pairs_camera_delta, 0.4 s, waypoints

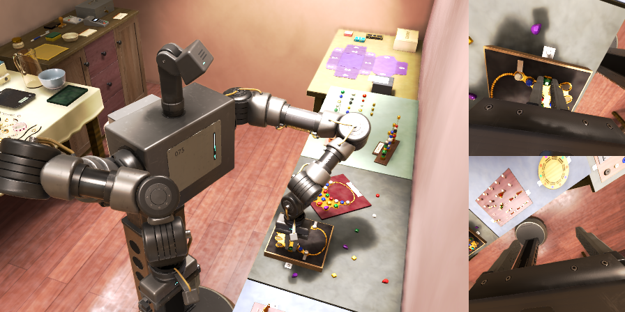R -126 315 919, 0 80 60, -66 45 -61, 110. L 195 311 1528, 0 80 60, -94 -21 28, 15. Camera 1206, 0 -80 -60

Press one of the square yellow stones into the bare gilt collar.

R: position x=+0 y=+0 z=+0 | L: position x=+4 y=-11 z=-11 rotation rx=+0.4 ry=+0.0 rz=-0.1
